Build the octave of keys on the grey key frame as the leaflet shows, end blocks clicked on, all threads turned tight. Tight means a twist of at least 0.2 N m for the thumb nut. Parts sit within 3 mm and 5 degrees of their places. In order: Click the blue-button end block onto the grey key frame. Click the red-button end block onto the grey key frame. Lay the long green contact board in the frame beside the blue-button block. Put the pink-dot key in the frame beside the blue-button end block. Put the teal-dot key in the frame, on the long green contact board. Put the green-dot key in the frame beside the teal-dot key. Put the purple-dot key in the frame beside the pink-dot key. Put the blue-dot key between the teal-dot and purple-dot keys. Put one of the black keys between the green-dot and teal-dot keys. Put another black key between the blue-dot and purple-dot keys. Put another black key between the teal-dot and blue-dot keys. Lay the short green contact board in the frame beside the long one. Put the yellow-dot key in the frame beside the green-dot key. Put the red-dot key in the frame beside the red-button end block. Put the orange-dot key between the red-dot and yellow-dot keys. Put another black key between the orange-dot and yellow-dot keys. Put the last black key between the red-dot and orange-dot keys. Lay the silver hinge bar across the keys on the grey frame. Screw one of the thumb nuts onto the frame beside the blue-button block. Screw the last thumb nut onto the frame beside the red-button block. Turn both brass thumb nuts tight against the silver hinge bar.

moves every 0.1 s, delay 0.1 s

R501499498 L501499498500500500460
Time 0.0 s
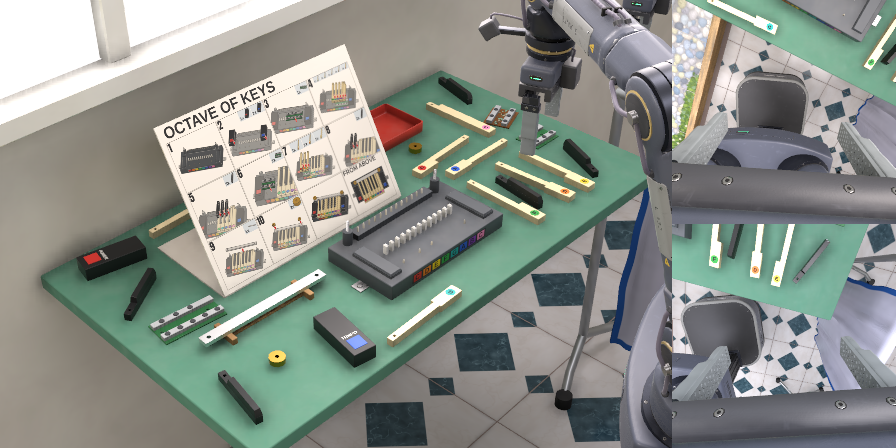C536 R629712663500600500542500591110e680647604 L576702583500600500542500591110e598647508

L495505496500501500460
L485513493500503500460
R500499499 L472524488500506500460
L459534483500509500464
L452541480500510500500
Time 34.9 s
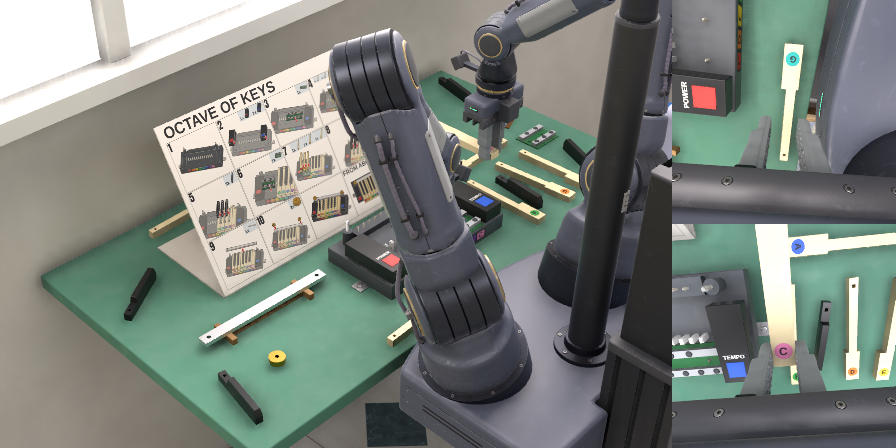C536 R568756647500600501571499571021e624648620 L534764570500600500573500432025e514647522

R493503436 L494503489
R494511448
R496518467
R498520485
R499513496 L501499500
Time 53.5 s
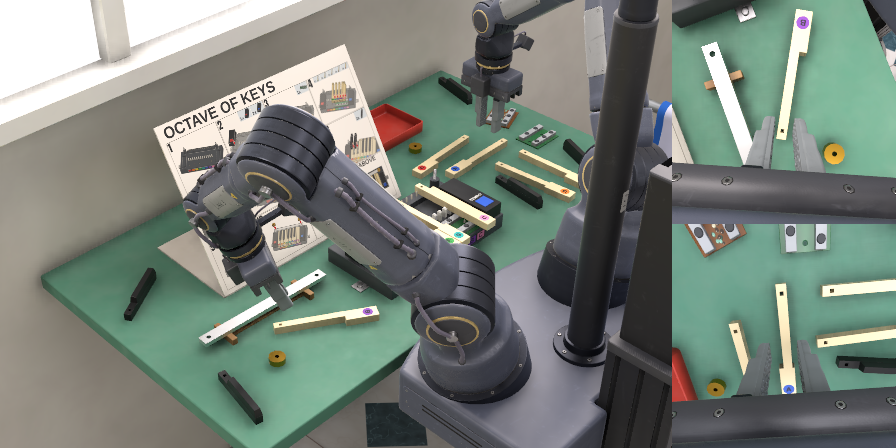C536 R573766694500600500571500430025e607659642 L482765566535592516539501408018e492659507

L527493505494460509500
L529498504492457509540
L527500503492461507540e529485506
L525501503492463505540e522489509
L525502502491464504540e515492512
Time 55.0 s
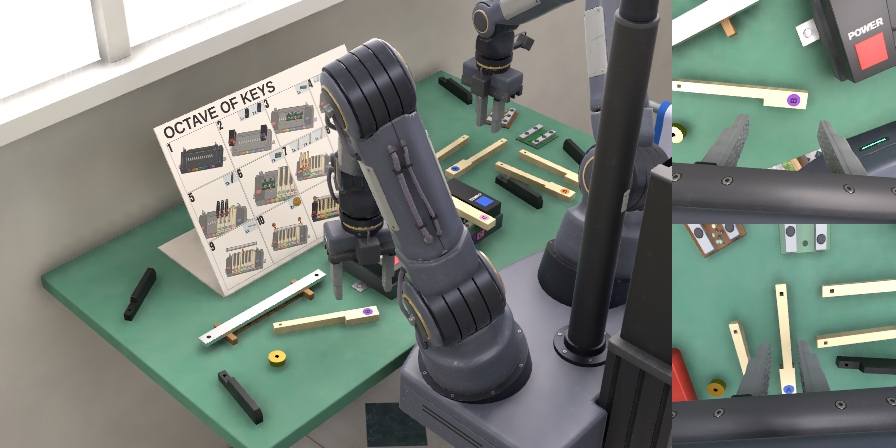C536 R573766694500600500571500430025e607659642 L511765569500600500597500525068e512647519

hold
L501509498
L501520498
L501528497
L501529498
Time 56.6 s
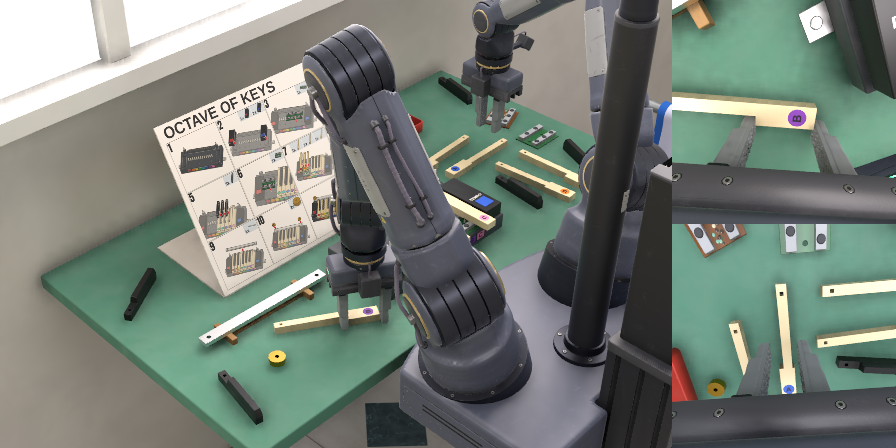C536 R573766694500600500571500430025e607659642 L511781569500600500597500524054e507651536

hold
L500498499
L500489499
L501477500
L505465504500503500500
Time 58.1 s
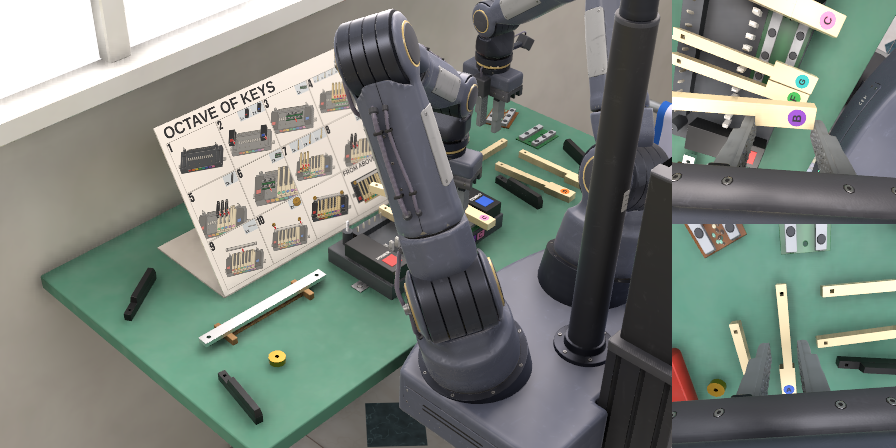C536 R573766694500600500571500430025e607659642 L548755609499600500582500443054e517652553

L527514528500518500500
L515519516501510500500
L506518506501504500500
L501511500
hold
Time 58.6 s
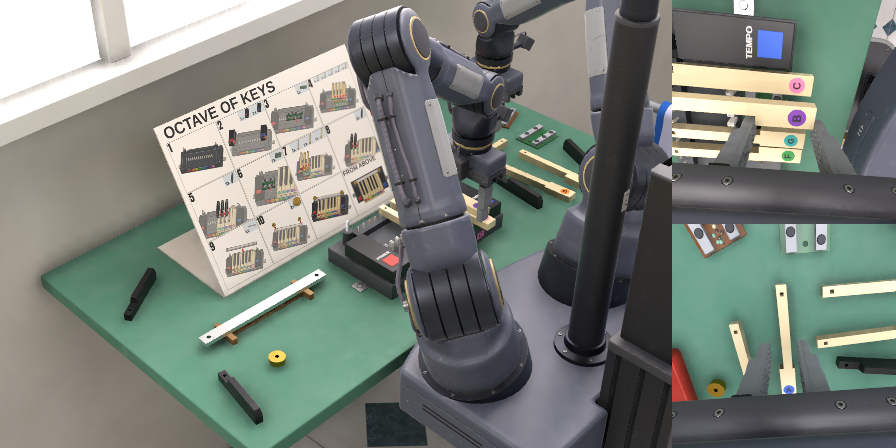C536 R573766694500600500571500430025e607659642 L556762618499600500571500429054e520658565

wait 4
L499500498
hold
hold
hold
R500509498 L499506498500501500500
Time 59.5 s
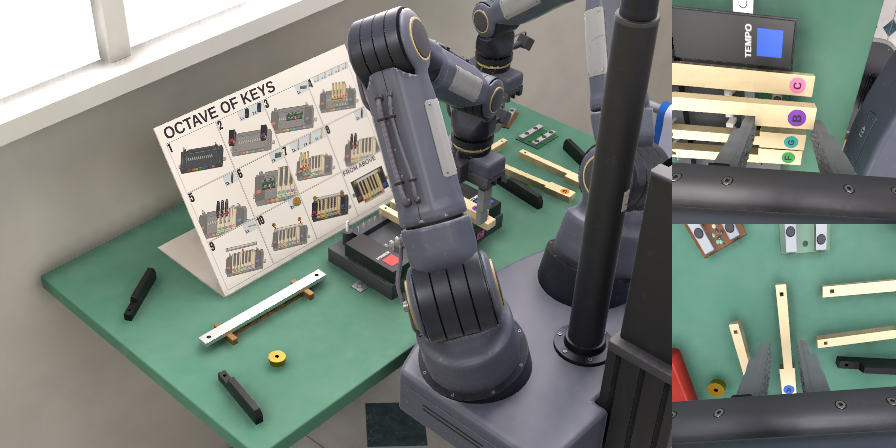C536 R573766694500600500571500430025e607659642 L556763617499600500571500429054e520658565

R500519497 L499513498
R500527498 L500514498
R500528498 L501511499
R500524498 L501509499
R500517498 L500509499500500499500
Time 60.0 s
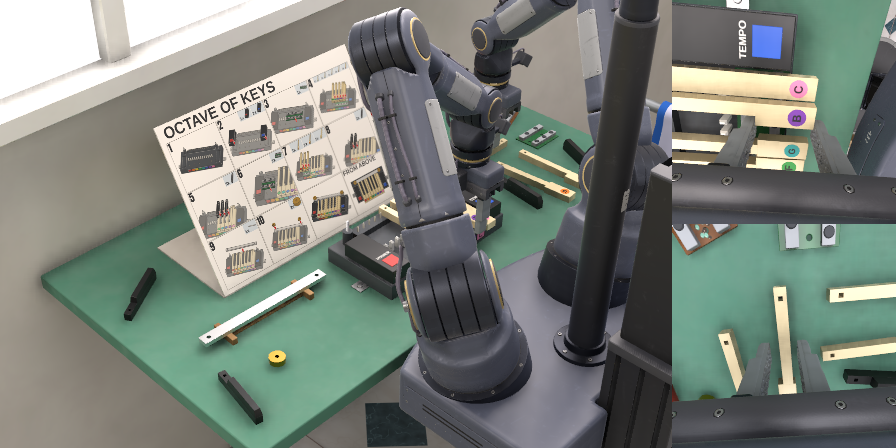C536 R573777693500600500571500430025e603664647 L555768617499600500570500429054e520660569

R500508499
R500502499 L500501499500500500500
hold
hold
hold
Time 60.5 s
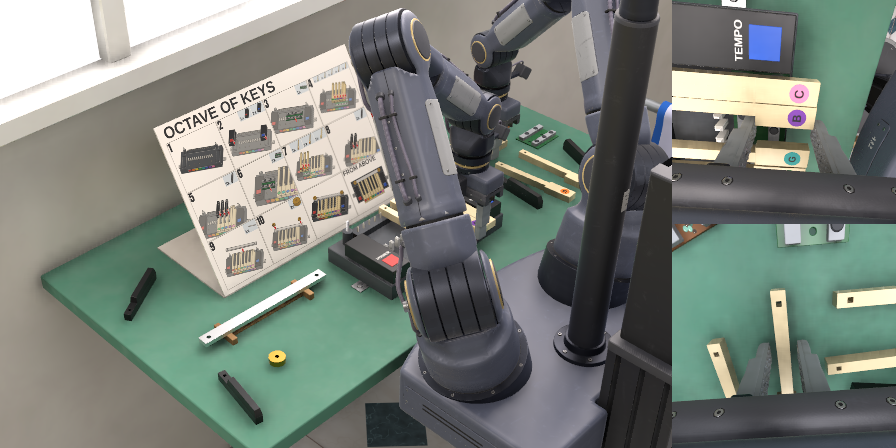C536 R573781693500600500571500430025e603665648 L556770617500600499570500429054e520661570

hold
hold
R499498498
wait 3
R500499499500500500475 L500500499500500500510
L500500499500500500505
hold
hold
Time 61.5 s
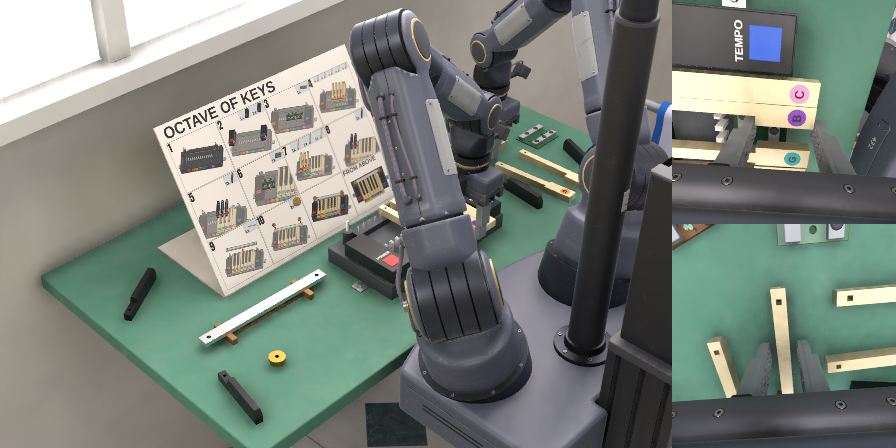C536 R573781693500600500571500430025e603665648 L556770617500600499570500429054e520661570

hold
hold
R500493499 L500493498
R500481499 L499482498
R498469494500496500500 L492473496500499500500
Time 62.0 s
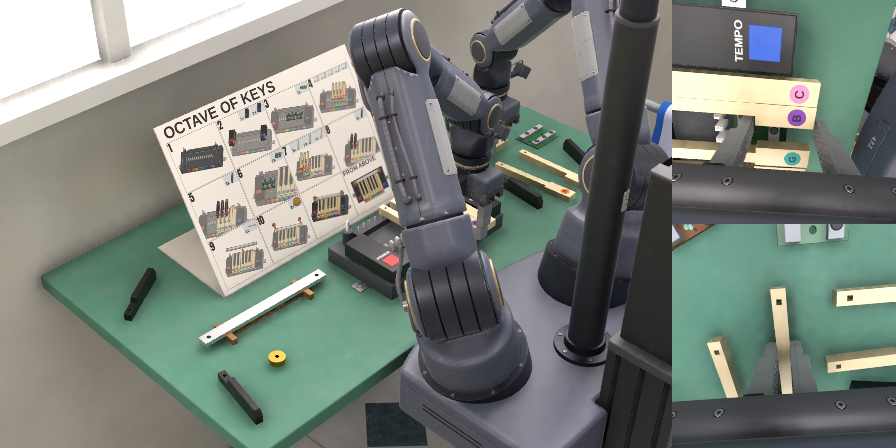C536 R573780693500600500571500430011e603664648 L556770617500600499570500429059e520661569

R495460486500490500500 L481469492500497500500
R488461472500479500500 L464474485500495500500
R479468457499467500500 L448484479500493500500
R471476445499460500500 L439492476500491500466
R466480440500458500500 L436496475500490500500
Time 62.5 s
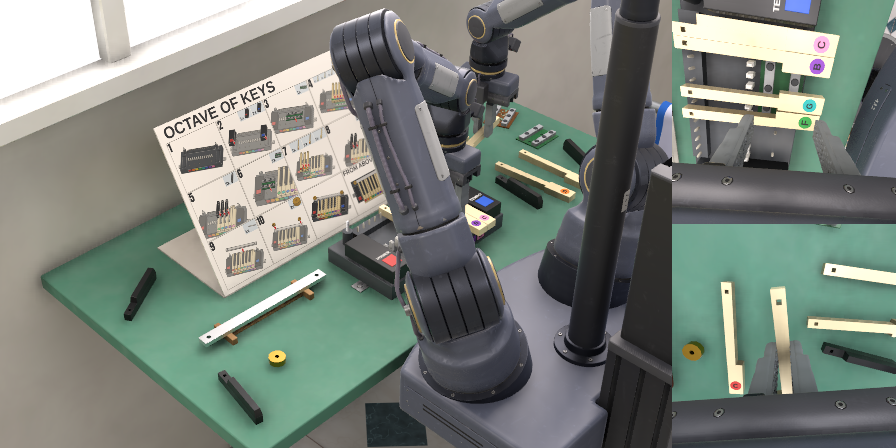C536 R566761680500600500592500460011e610654634 L538757611500600499576500435059e510654550

R465484437500458500500 L436497475500491500500
R465488436499458500500 L436498475500491501500
R466491435499457500500 L435499475500491501500
R468493437500457500500 L435499476500491501500
R473500445500461501500 L436499477500491501500
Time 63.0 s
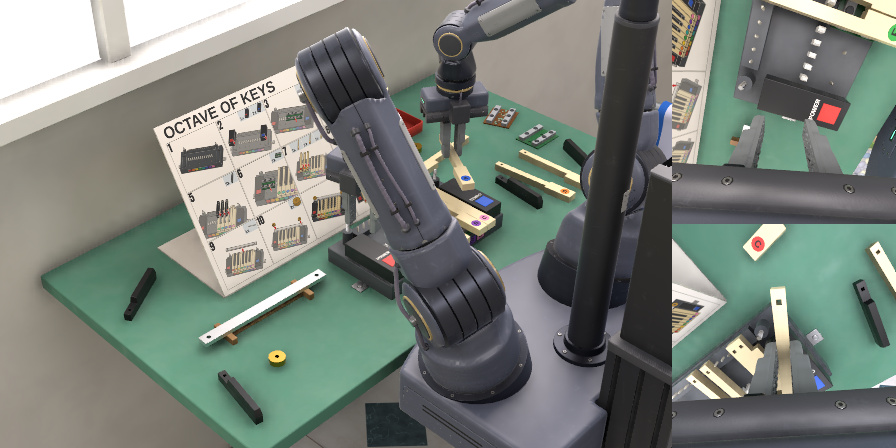C536 R548755647500600500593500536011e608650628 L505756598500600500586500448025e502653533

R478508455500469501500 L436499477500490501500
R485516471499480500500 L437500477500491500500
R492520485499490500500e481508510 L435501478500491500500
R498517495500496500500 L436502482500491501500
R501509498500499501500 L438503485500492501500
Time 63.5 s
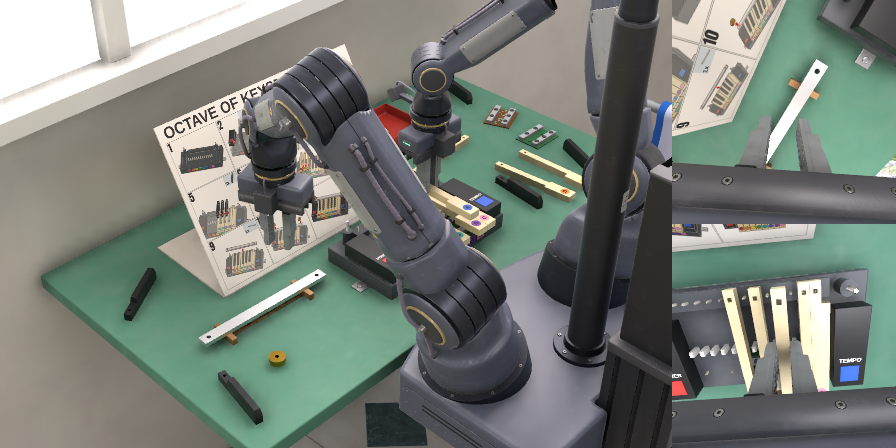C536 R540761630500600500571500570011e599653630 L470756587501600500593499464025e496656527

L443504490500494501500
L447505495500495501500
L450505500500495500500
L450506503500495500500
L450507507500496501500
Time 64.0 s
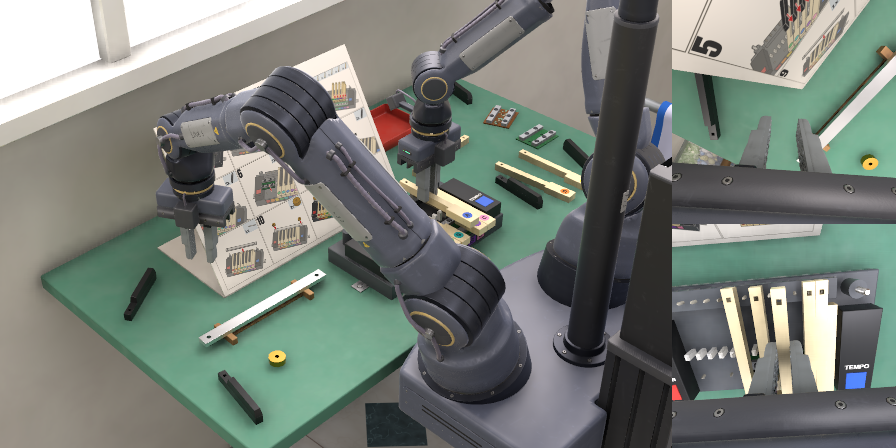C536 R540762630500600500571500571011e600653630 L441759583501600500597499474025e484665531

L450508510500497501500
L458507509
L471505507500499500500
R501499500 L483502504
L493500502
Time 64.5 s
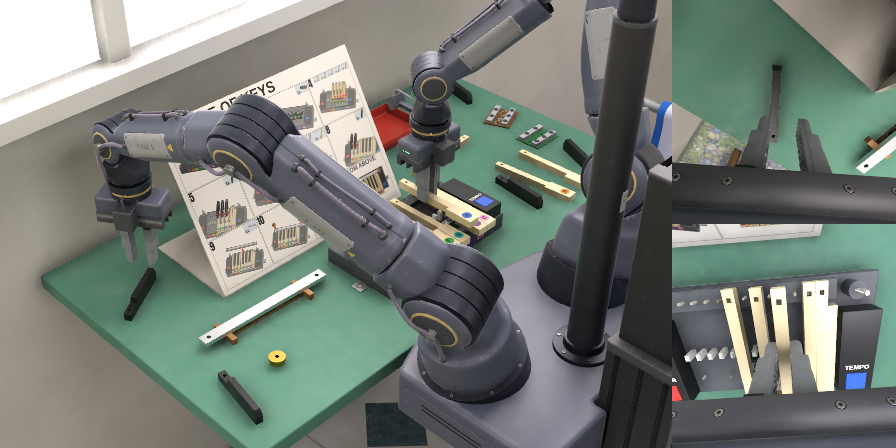C536 R539762630500600500571500570011e600653630 L420763587501600500597499478025e475678539

hold
hold
hold
hold
R501500500 L502499501
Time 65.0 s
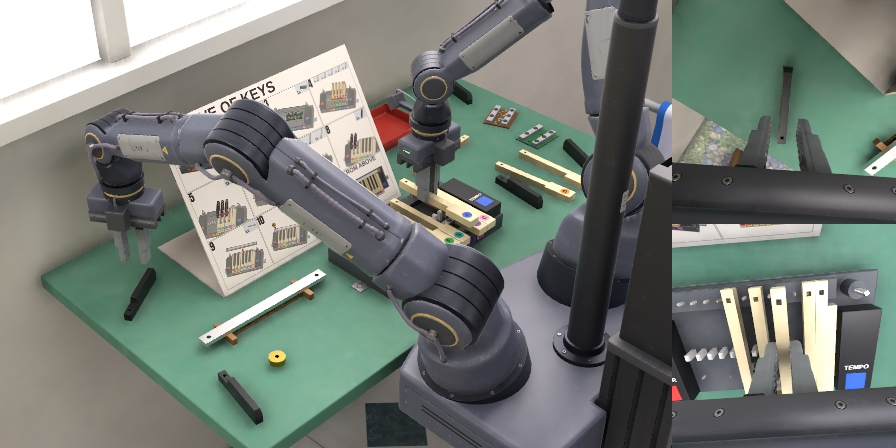C536 R539762630500600500571500570011e600653630 L419763588501600500597499478025e474678540

R502501501
L502498501
hold
R501499499
L501501499
R501505499 L501509498500499501500
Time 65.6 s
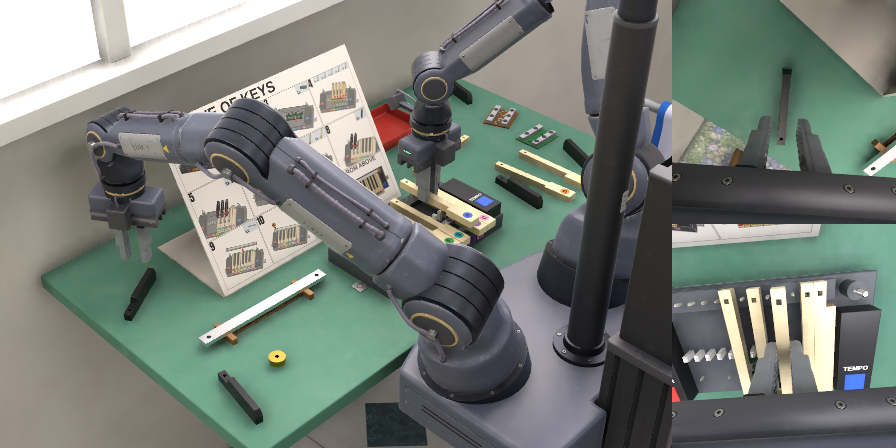C536 R540763631500600500571500570011e600653630 L419762588501600500597499478025e475678540

R502512499 L501518498
R502514500 L501526498
R501511500 L501529498
R501509500 L502526499
R501508500 L501518500
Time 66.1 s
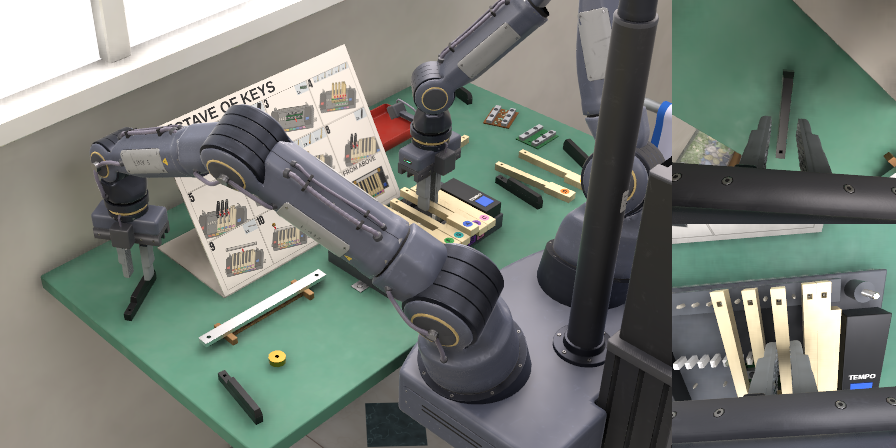C536 R540768630500600500571500570011e596654632 L419773588500600500598500479025e473681541

R501505500 L501509500
hold
hold
hold
R501500499500500500510 L501499499501500500475
R501500499500500500505
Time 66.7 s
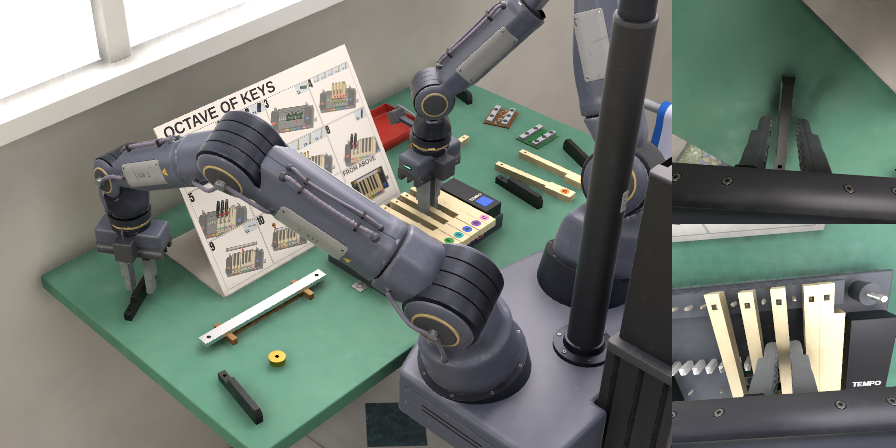C536 R540770631500600500571500570011e595655632 L419778588500600500598500479025e471683541

hold
hold
hold
hold
L501499500
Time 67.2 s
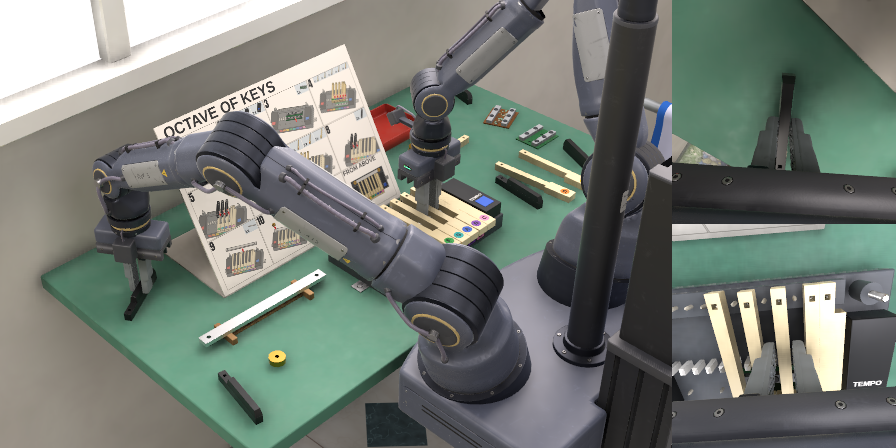C536 R540770630500600500571500570016e594655632 L419778588500600501598500479011e471683541

hold
R501494500 L501494500
R501482500 L501483500
R506473505500501500500 L504472498500502501500
R516473514500504500500 L510468493499508501500
R529480526500507500500 L520473485498517500500
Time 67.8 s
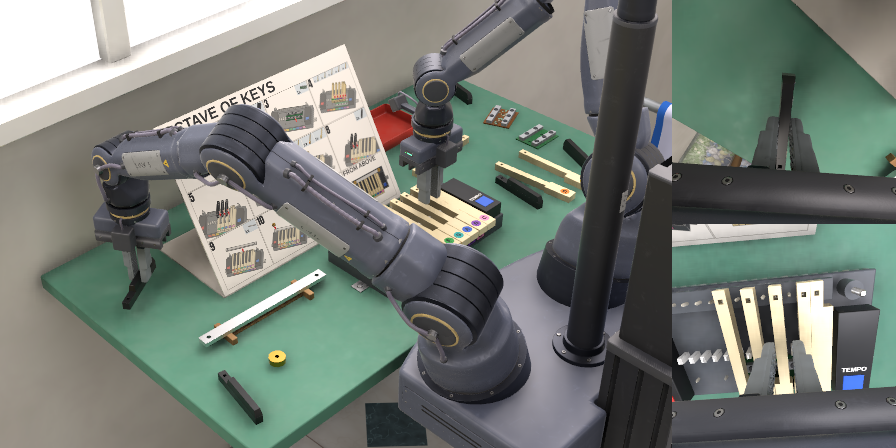C536 R543761633500600500573500569016e603652630 L421769586499600500596501474011e475678538

R542490537500509500500 L532481475498529500500
R552498545500511500508 L542486473499537500500
R554502547500512500500 L549488482499537500500
R555504549501513499500 L554490496499534500500
R554505549501513499500 L557491512500531499500
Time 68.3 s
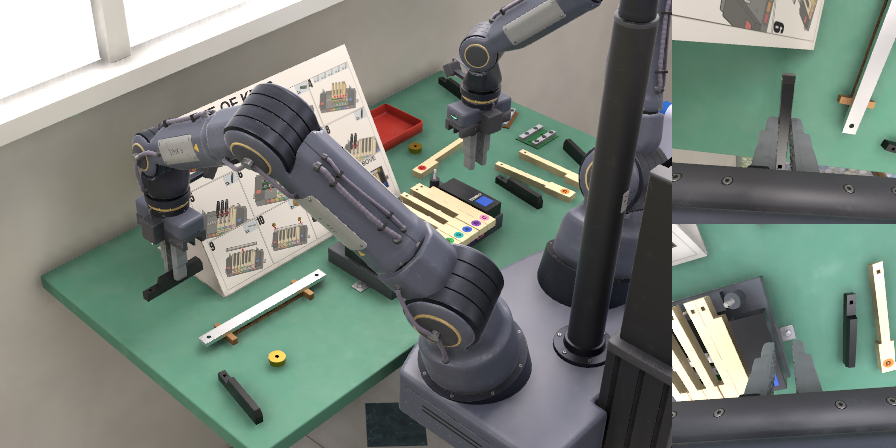C536 R568760656500600500585500553023e620650626 L443761577498600499565501424011e486663525

R551505546500512500500 L556493522501528499500
R549504544500511500500 L552493527501524499500
R541503536501509500500 L541494525500519499500
R529502526501506499500 L529495518500513499500
R516501514501504499500 L517498510501508499500
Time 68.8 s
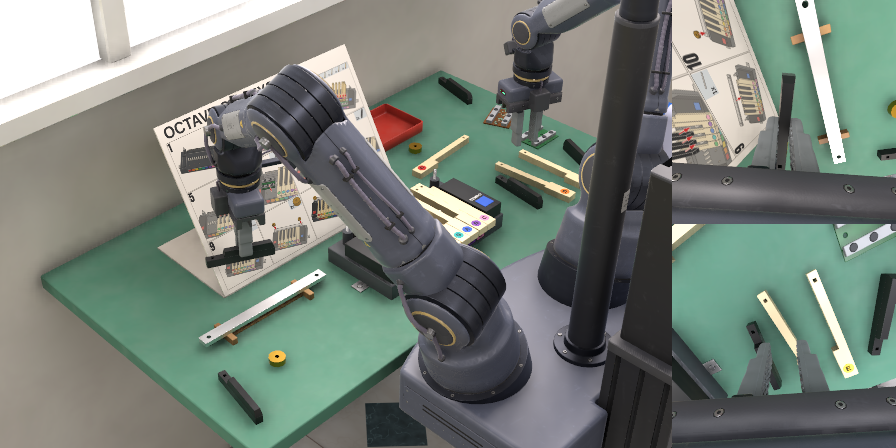C536 R589762675499600500593501538024e624651627 L465758589499600500533500405011e490659526

R507500506
L502499500
hold
hold
hold
hold
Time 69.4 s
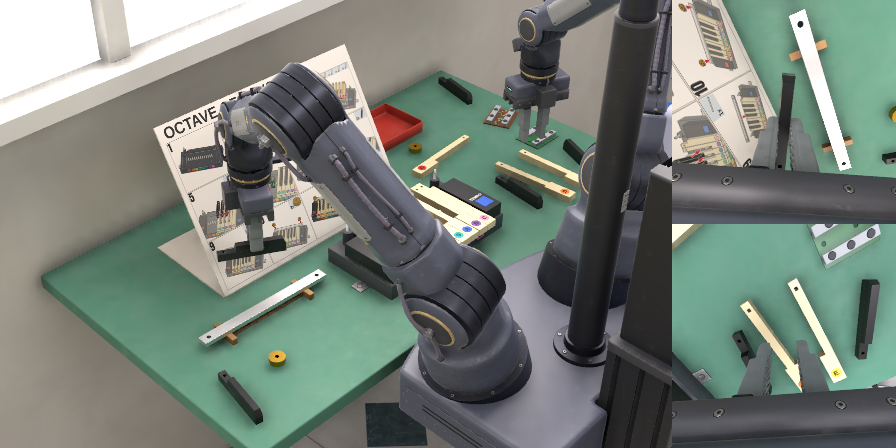C536 R592762678500600500593500536024e624652628 L468758590499600501528501404011e491659527

R500499498 L499500499
hold
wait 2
B499497500
B495486500
R501500500 B489471500
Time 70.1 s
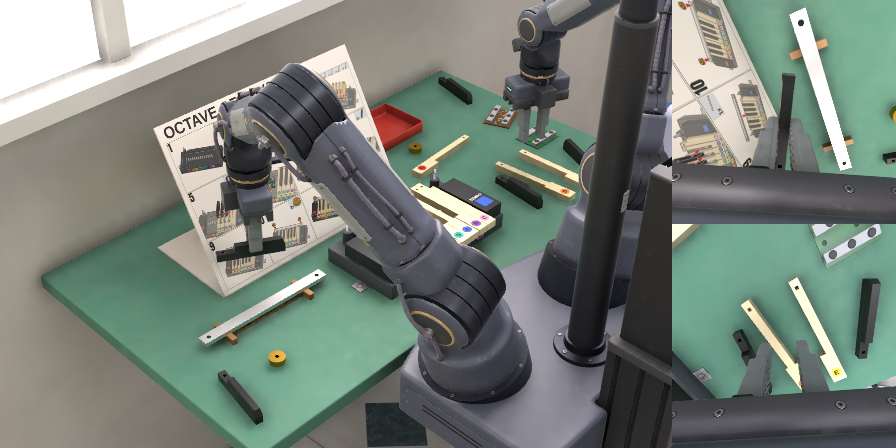C536 R592762678501600500593499536024e626651629 L468758590500600501528501404011e493659528

B484459501
B482453501
B482455500
B486464500
B491478500
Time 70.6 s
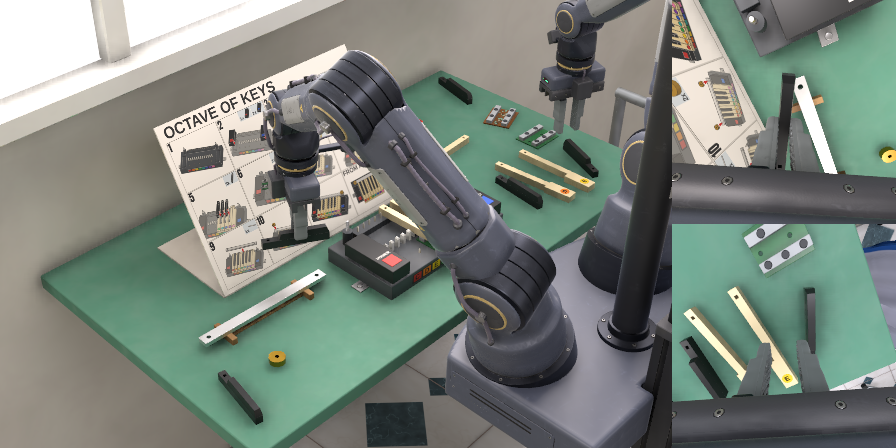C536 R611762686500600500593500536024e644651637 L487758599499600501528501404011e511659535

hold
hold
hold
hold
hold
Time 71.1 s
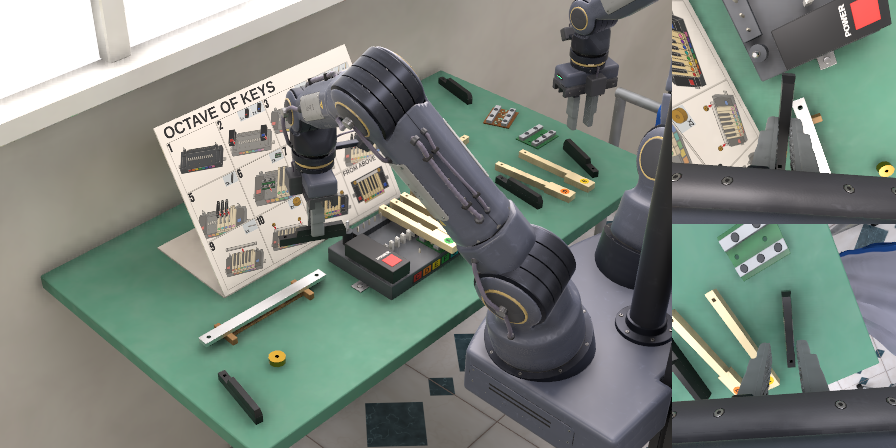C536 R616762688500600500593499536024e649652639 L492758601499600501528501404011e516659538

hold
hold
L508496499500506500500
L517492500500514500500
L529488507500523500500
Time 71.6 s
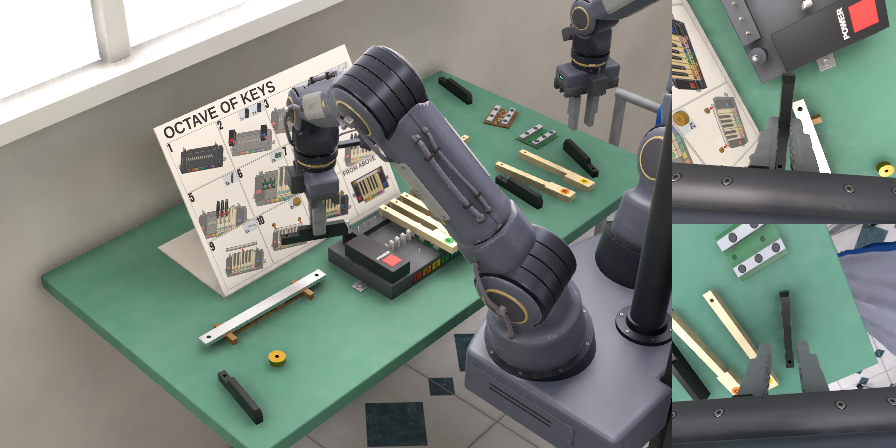C536 R616762689500600500593499536024e649651639 L494757601499600501523501403011e517658537

L540487516499530500500
L550489525499537500500
L554493531500540499500
L552497531500538499500
L549501530500536500500
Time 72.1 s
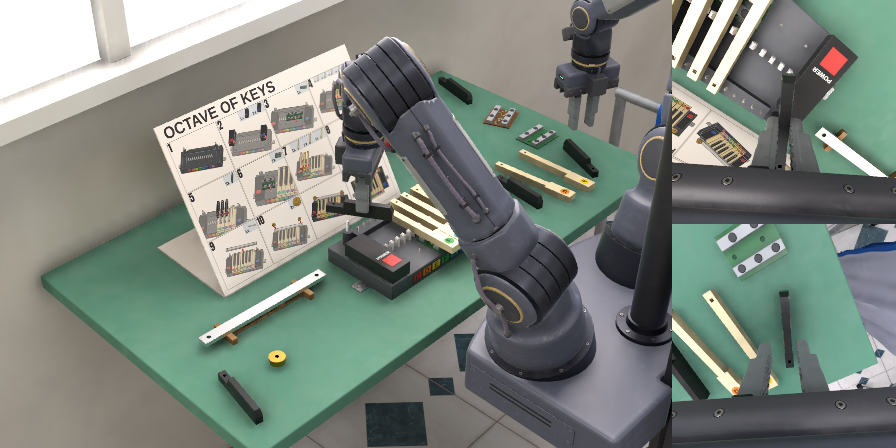C536 R616762689500600500593499536024e649652639 L514753611499600500470500405011e519658541

L539507524500528500500
L530512519500522499500
L517516510501512499500
L508517503501505500500
L502511499
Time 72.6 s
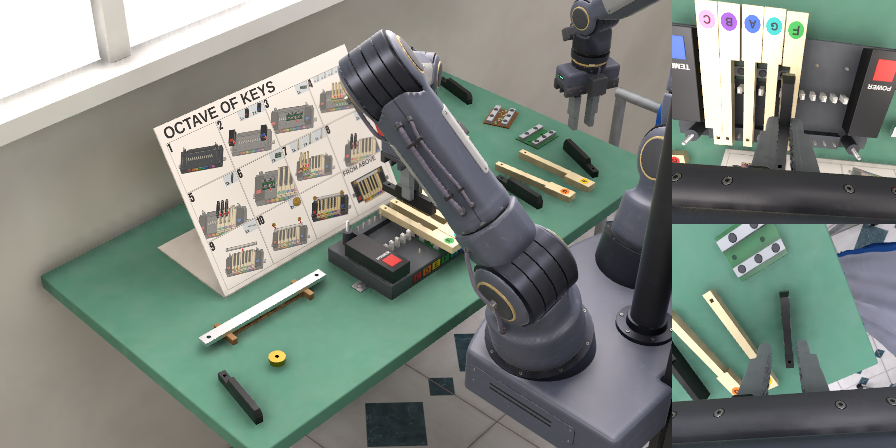C536 R616762689500600500593500536024e649651639 L533758623500600500430500429011e517663556

hold
hold
L500500499
L500500499
R501505499 L500503499
R502515499 L499510499
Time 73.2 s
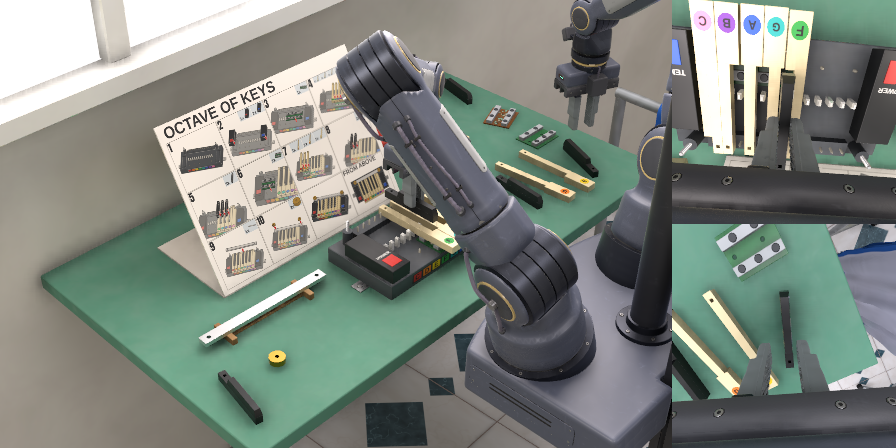C536 R617763689500600500593500536024e649652640 L533760623500600500429500429011e516663557

R503524499 L500514500
R503529500 L500513500
R502528499 L501510499
R501521499 L500509499
R500513499 L500507499
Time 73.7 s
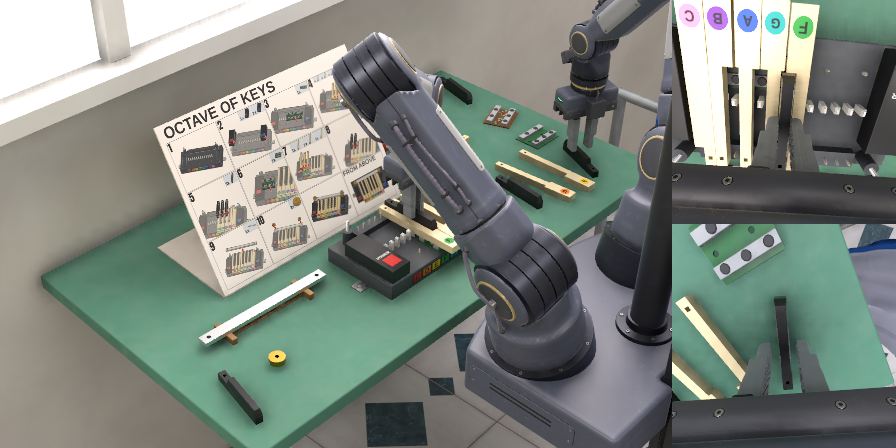C536 R617776689500600500593500536024e645655647 L533767623500600500429500429011e515665559

hold
R500501499
hold
hold
R500499499500500500476 L500501499500500500510
L500501499500500500507
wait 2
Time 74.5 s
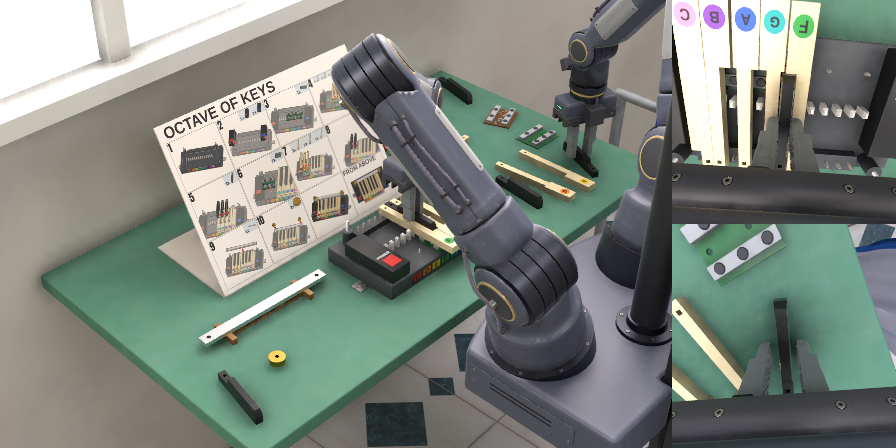C536 R617778689500600500593500536024e644657649 L533768623500600500429500429011e515666560

hold
hold
hold
hold
R501493499 L500494498
R501482499 L500482498
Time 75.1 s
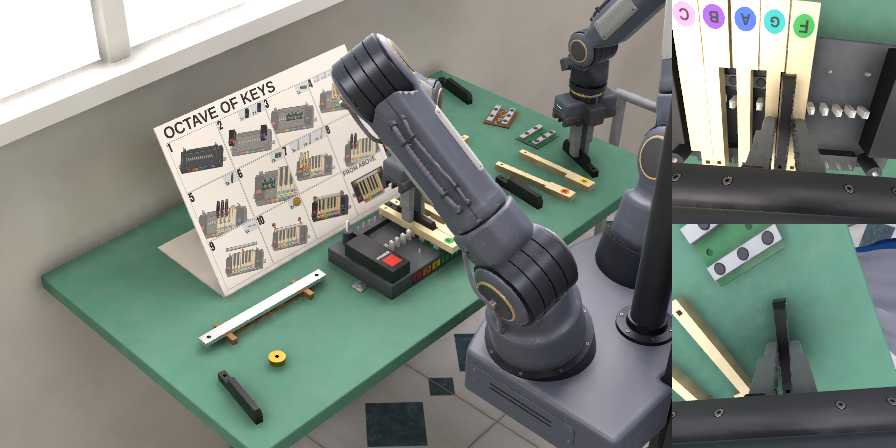C536 R618777689500600500593500536010e644656649 L533767623500600500429500429018e515666560

R497472497500497501500 L497473494500496500500
R492467493500490500500 L491470485500488500500
R484470487500478500500 L481477471500476500500
R475476480500465500500 L471487458500464500500
R468482475500457500500 L465496448500456500507
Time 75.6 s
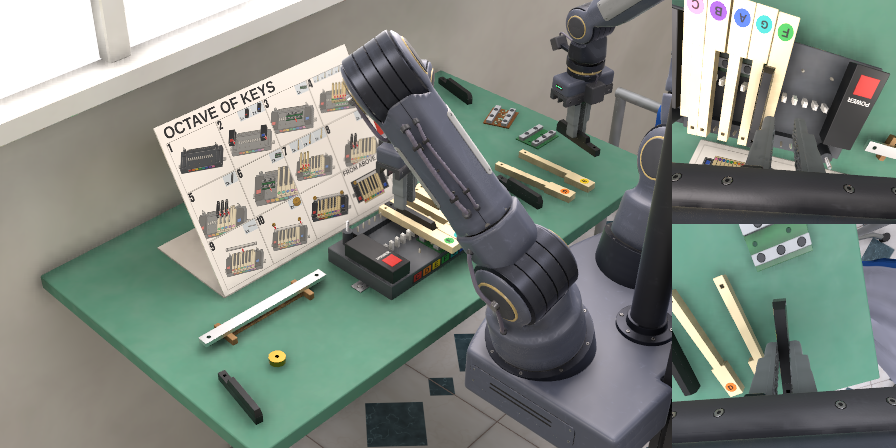C536 R613764685500600500583500556010e648652641 L527756615500600500449500414018e518660549

R465487473500453500500 L462501444500452500500
R464490472500450500500 L460503441500449500500
R465491472500451500500 L460503441500449500500
R465491472500452500500 L461503442499450500500
R464491472500451501500 L460503441499450500500
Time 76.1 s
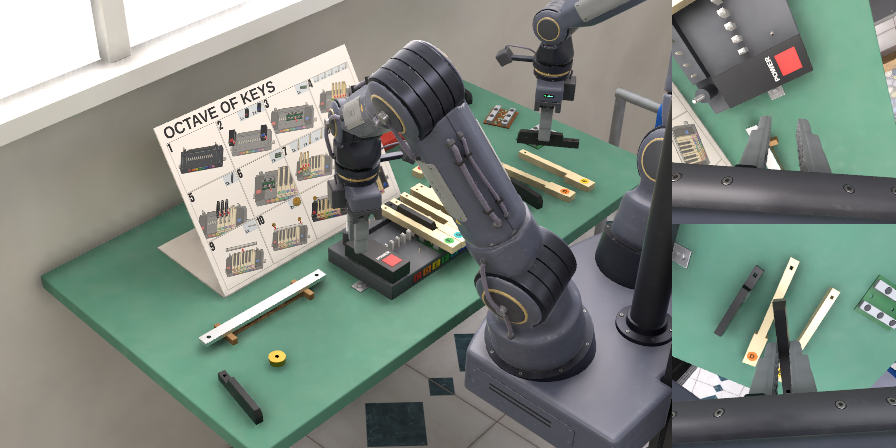C536 R592757670500600501502499600010e646651639 L505757582500600500544500410025e529651524

R465492473499451500500 L461505442499451500500
R465492473499451500500 L461505442499450500500
R465493473500452500500 L461505443499450501500
R465494472500451501500 L461505442500450501500
R464495472500451501500 L462506442500451501500
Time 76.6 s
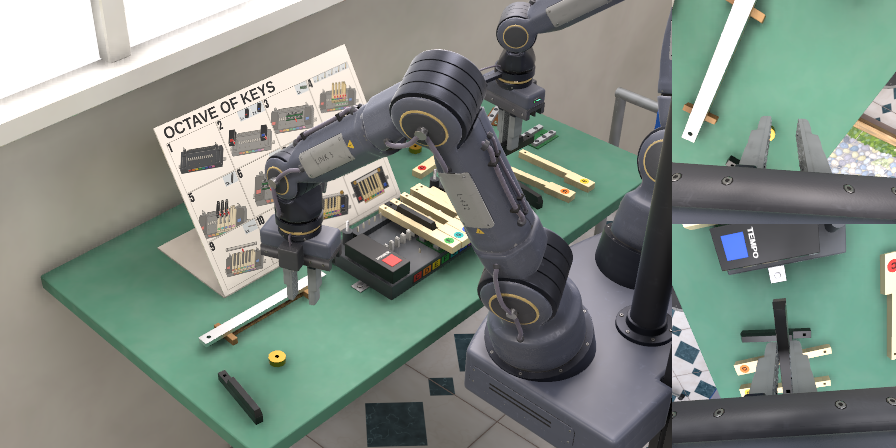C536 R576754657500600500429500571010e641652642 L486759555500600500596500471025e533651518

R465495472500451501500 L463506444499452500500
R466495473500451500500 L467505452499458500500
R465495473500450500500 L472503458499465500500
R464497473500451501500 L480502469500474501500
R465498473500452501500 L487501479500482501500
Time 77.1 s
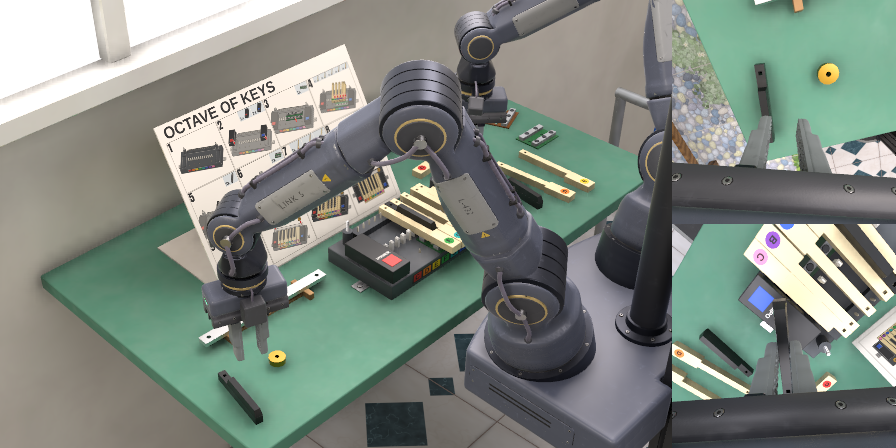C536 R557752643500600500401500489010e628656648 L469762530501600500589499545025e528653517

R469503475500456500500e468518514 L493500488500489500500
R475510480500463500500 L497500495
R483517486500474501500
R492518493500487501500
R499515497
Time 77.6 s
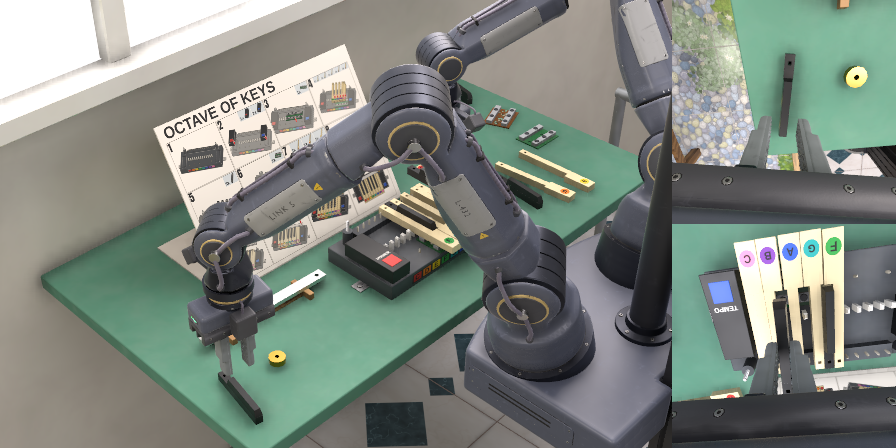C536 R543756632500600500428500431010e612665654 L466763525501600500582499557025e525654517

R501507500500499500500
R501501500
hold
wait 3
R503499501 L503498501
hold
